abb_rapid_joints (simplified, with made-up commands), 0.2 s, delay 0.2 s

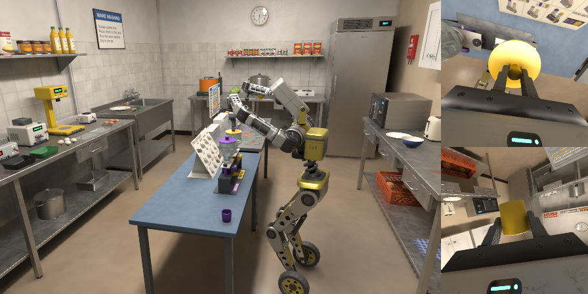R joints 129 24 -136 39 -116 113 87, 504 -506 512, -24 -88 -41, 96 -27 0, 53. L joints 119 9 -99 63 118 -99 -110, 489 28 353, 0 0 -100, 27 -96 0, 27. Torso joints 368. Base. Camera -380 1786 875, 46 -83 -32, -88 -48 -2
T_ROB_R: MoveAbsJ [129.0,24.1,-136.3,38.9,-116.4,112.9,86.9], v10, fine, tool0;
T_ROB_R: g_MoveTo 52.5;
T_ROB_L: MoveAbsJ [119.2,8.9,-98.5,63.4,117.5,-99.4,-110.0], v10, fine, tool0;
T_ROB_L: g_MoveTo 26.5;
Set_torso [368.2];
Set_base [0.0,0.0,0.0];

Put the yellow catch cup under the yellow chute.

T_ROB_R: g_MoveTo 42.6;
T_ROB_L: MoveAbsJ [119.1,9.0,-98.5,63.6,117.4,-99.3,-110.3], v10, fine, tool0;
T_ROB_L: g_MoveTo 43.5;
